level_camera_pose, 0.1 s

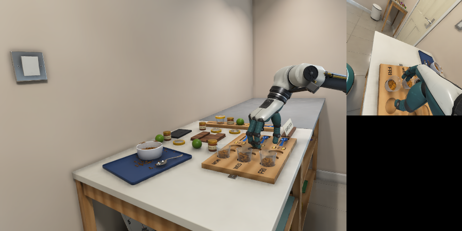R 281 233 666, 0 100 0, -94 0 -33, 59, tips 15 10 125, 24 83 125, 6 84 126, -10 40 65, -21 39 57. Base. Camera 316, -1 18 98, 100 7 0
R570558417500600500406500467059t500500500i500500500m500500500r500500500l500500500 B500500500

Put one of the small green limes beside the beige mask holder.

R573557430500600500402500480059m500501500r500500501l500500502
